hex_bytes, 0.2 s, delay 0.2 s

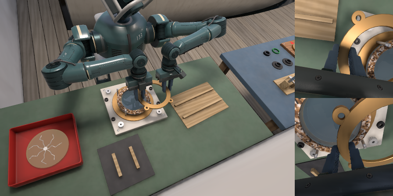R 42 690 443, 11 96 -24, 92 0 39, 22. L 178 691 502, 12 96 -25, -91 1 -41, 22. Base. Camera 1652, 10 84 53, 99 -11 0

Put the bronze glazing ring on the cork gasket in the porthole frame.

88767C7E6800800800E6B77397C7E5800800800E61800800800
